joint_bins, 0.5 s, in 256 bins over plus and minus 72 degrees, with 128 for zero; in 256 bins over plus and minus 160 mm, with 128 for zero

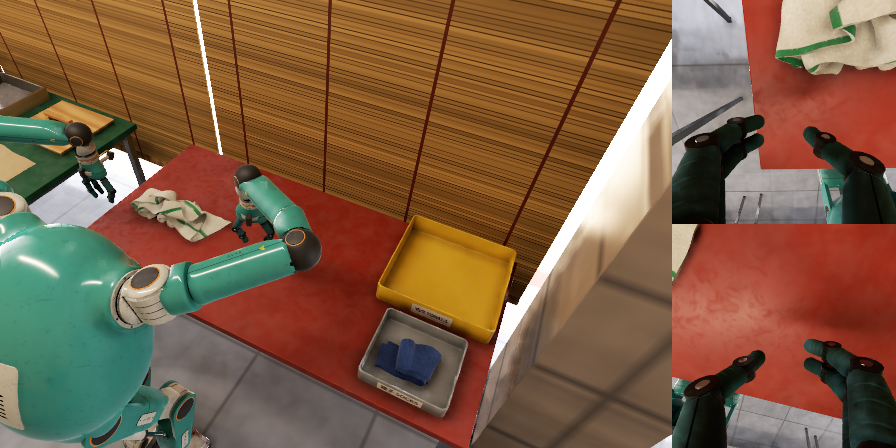R joints 112 80 -81 118 -77 85 -50, 439 -227 143, -1 0 -100, 37 -93 -1, 42, tips 0 -29 145, 12 30 146, -12 30 146. L joints 115 101 -92 129 -79 79 -42, 380 319 121, -1 0 -100, -6 -100 0, 42, tips 0 30 145, 12 -29 146, -12 -30 146. Torso joints 415. Base. Camera -273 -802 1135, 64 28 -72, 45 -89 4

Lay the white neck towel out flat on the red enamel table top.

129 108 128 118 125 126 158 76 128 128 129 128 126 128 128 126 128 128 115 131 117 129 130 182 78 128 128 128 128 129 128 128 129 128 128 128 128 128
